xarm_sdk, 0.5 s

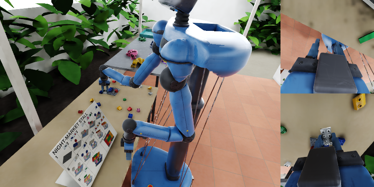R 513 -460 70, 0 1 -100, 100 -1 0, 31. L 261 230 86, 0 0 -100, 0 -100 0, 50. Base. Camera 244 821 898, -4 -83 -55, -100 1 5
right.set_servo_cartesian([513.0, -460.2, 69.8, 179.8, -0.3, 89.7])
right.set_gripper_position(278)
left.set_servo_cartesian([260.7, 229.5, 86.4, -179.9, 0.0, -0.1])
left.set_gripper_position(451)
base.move(0.0, 0.0, 0.0)

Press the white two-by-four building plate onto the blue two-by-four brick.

right.set_servo_cartesian([485.4, -552.9, 66.6, 179.9, 0.0, 74.2])
right.set_gripper_position(3)
base.move(0.0, -0.1, 0.0)
